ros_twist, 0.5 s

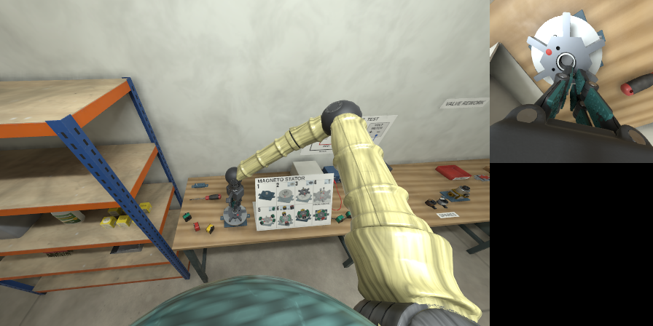R 672 -79 85, 0 0 -100, 79 61 0, 8. Base. Camera 133 -17 877, 73 -15 -66, -21 -98 0

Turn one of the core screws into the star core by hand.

twist: {linear: {x: -0.022, y: -0.002, z: 0.000}, angular: {x: 0.00, y: -0.01, z: -1.90}}
gripper: {position: 0.000}
cmd_vel: {linear: {x: 0.000, y: 0.000}, angular: {z: 0.000}}
